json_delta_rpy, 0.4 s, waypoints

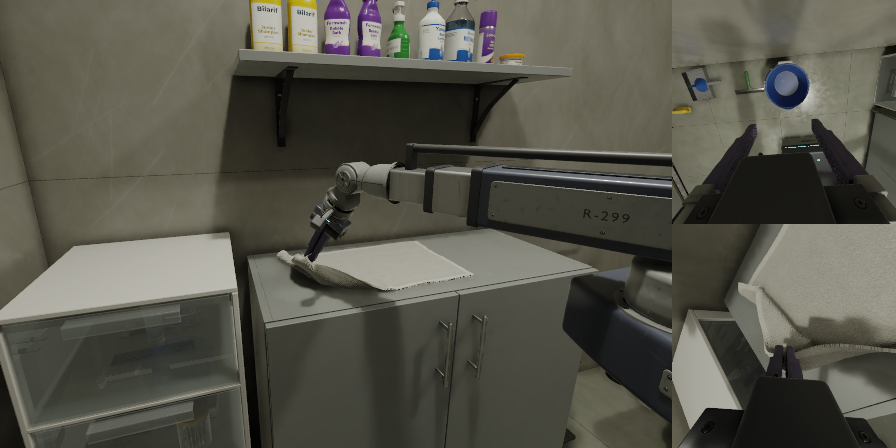R 365 -736 879, 28 -48 -83, -57 62 -54, 4. L 793 170 839, 0 0 -100, 0 -100 0, 80. Camera 561 54 1182, -30 -92 -27, -95 31 0

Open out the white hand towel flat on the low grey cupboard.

{"right": {"position": {"x": 35.2, "y": 36.4, "z": -28.8}, "rotation": {"roll": 13.6, "pitch": 9.3, "yaw": 5.5}, "grip": 0.00}, "left": {"position": {"x": -0.1, "y": -0.2, "z": 0.5}}}
